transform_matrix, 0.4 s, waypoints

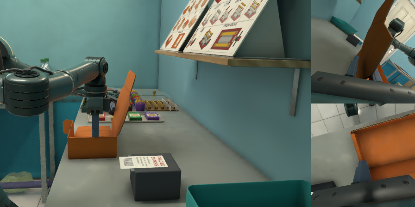R 455 -118 84, 0 0 -100, 3 100 0, 0. L 538 92 109, -2 -100 -3, -91 0 42, 25. Base. Camera 460 -1040 361, 19 96 -19, 98 -19 4
right matrix: -1.000 0.026 0.000 0.455 0.026 1.000 -0.001 -0.118 0.000 -0.001 -1.000 0.084; gripper: 0.000
left matrix: 0.418 -0.908 -0.016 0.538 -0.032 0.003 -0.999 0.092 0.908 0.418 -0.028 0.109; gripper: 0.025
base: 0.000 0.000 0.000

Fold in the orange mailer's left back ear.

right matrix: -1.000 0.028 -0.009 0.456 0.028 1.000 -0.002 -0.119 0.009 -0.003 -1.000 0.073
left matrix: 0.416 -0.909 -0.015 0.540 -0.036 0.000 -0.999 0.163 0.909 0.416 -0.032 0.109; gripper: 0.074
